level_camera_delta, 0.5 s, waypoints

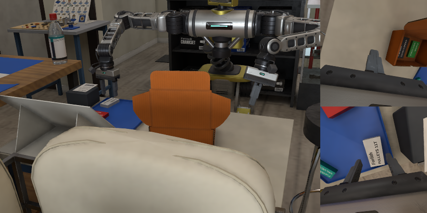R -267 576 1583, 0 100 -1, -85 1 53, 62. L 316 489 1188, -30 93 -21, -94 -26 20, 0. Base. Camera 640, -2 38 92, 100 4 0

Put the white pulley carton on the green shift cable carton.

R504513508500500500502 L501501500500500500500 B500500500
